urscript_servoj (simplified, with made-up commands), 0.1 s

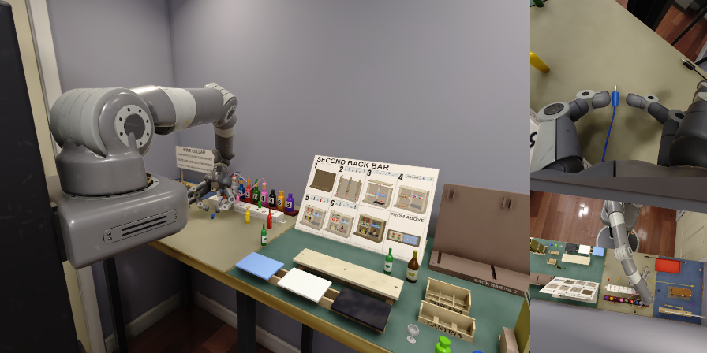R joints -20 79 32 54 -70 124 -132, 485 289 894, -59 -41 -70, -68 72 15, 24, tips 0 -25 158, 30 125 157, 0 22 160, -30 123 158. Torso joints 859. Base. Camera -106 -501 1275, 73 64 -25, 66 -75 1
servoj([-0.3515, 1.3812, 0.5526, 0.9475, -1.2274, 2.1654, -2.3018])
rq_move(215)
set_thumb([0.000, -0.025, 0.158])
set_index([0.030, 0.125, 0.157])
set_middle([0.000, 0.022, 0.160])
set_ring([-0.030, 0.123, 0.158])
set_torso([0.859])
set_base([0.000, 0.000, 0.0000])

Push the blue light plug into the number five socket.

servoj([-0.3461, 1.3918, 0.5591, 0.9498, -1.2193, 2.1351, -2.2847])
rq_move(234)
set_thumb([0.000, -0.019, 0.158])
set_middle([0.000, 0.017, 0.160])
set_ring([-0.030, 0.124, 0.157])
set_base([0.000, 0.000, 0.0001])
